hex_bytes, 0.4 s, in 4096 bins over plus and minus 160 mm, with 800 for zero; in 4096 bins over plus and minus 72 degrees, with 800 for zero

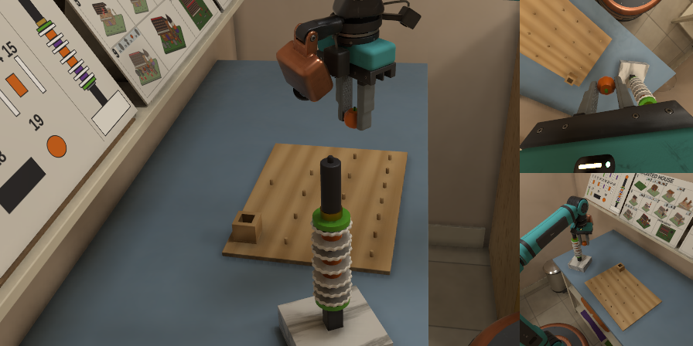R 108 437 860, 0 100 1, 58 1 -81, 30. Camera 1564, -4 52 85, 100 7 0

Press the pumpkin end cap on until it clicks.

480A97631800800800D1A
